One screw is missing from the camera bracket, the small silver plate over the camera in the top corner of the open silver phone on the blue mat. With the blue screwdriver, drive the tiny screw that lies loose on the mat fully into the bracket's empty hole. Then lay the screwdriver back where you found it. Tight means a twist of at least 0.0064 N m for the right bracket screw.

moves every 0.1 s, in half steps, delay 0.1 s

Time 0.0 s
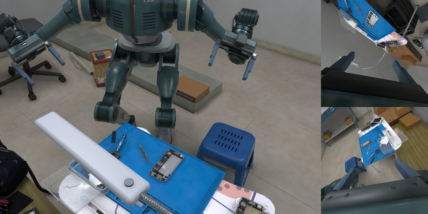C538 R408611438568560457434525429110e357623520 L557603433463555425593527474110e593630522

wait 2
L494500500499504502500
L485498498499508504500
L474498495498512509500
L463494493495518512500
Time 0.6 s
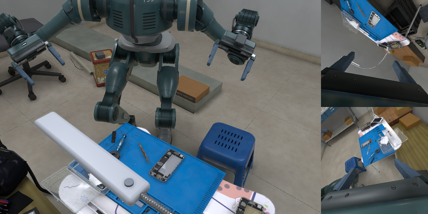C538 R408611438568560457434525429110e357623520 L555603433459554426591529471110e593630521

L455492494494522516500e494508493
L447488494491526521500e494506491
L440482493490528525500e492508488
L434474495489530530500e489512482
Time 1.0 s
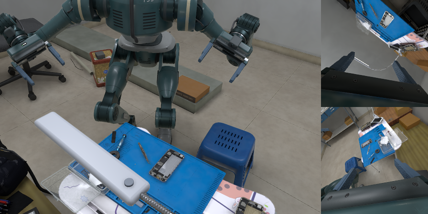C538 R408611438568560457434525429110e357623520 L545601431441544432581538455110e592631520

L432466495487532537500e487512481
L432460495486532541500e486514479
L436454494485530545500e486514477
L444446492487528551500e483514476
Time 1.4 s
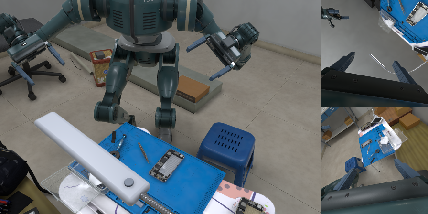C538 R408611438568560457434525429110e357623520 L531594430419520445556551435110e590633515

L453440486488524557500e480514472
L463438479491518560500e480514470
L473442468496512561500e479514468
L484448455500506562500e477512467
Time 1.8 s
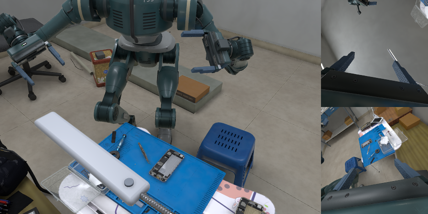C538 R408611438568560457434525429110e357623520 L522582427411480459522561424110e586636510

L492460440508502562500e476512465
L496480424518496559500e476510463
L496502410529492554500e476510463
L489528397538488548500e473508462
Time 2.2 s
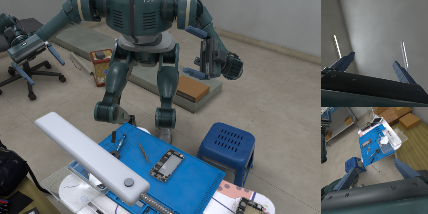C538 R408611438568560457433525429110e357623520 L520575413427448456493570429110e581638502

L479556390546488539500e473504460
L462586390555488529500e473502460
L445614397563490518500e475500459
L426642410568494507500e475498459
